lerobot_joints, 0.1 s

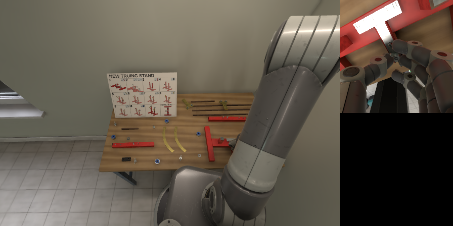R joints -4 30 -31 142 46 23 26, 356 -140 68, 0 1 -100, -27 -96 -1, 9, tips 0 -17 177, 30 1 172, 0 16 179, -30 2 172. Torso joints 853. Base. Camera 9 172 860, 54 12 -83, 22 -98 0
{"j1.pos": -3.8, "j2.pos": 29.8, "j3.pos": -30.9, "j4.pos": 141.5, "j5.pos": 46.1, "j6.pos": 22.6, "j7.pos": 26.1, "grip.pos": 6, "thumb_x.pos": 0.0, "thumb_y.pos": -16.7, "thumb_z.pos": 176.7, "index_x.pos": 30.3, "index_y.pos": 1.4, "index_z.pos": 172.1, "middle_x.pos": 0.0, "middle_y.pos": 15.6, "middle_z.pos": 178.9, "ring_x.pos": -30.3, "ring_y.pos": 2.2, "ring_z.pos": 172.1, "t1.pos": 853.2, "forward.pos": 0.0, "left.pos": 0.0, "turn_left.pos": 0.0}

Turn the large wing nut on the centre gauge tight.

{"j1.pos": -10.2, "j2.pos": 32.3, "j3.pos": -37.5, "j4.pos": 141.5, "j5.pos": 51.8, "j6.pos": 26.3, "j7.pos": 45.1, "grip.pos": 0, "thumb_x.pos": 0.0, "thumb_y.pos": -11.7, "thumb_z.pos": 173.7, "index_x.pos": 30.3, "index_y.pos": 2.0, "index_z.pos": 172.5, "middle_x.pos": 0.0, "middle_y.pos": 10.5, "middle_z.pos": 177.6, "ring_x.pos": -30.3, "ring_y.pos": 2.1, "ring_z.pos": 172.0, "t1.pos": 853.2, "forward.pos": 0.0, "left.pos": 0.0, "turn_left.pos": 0.0}
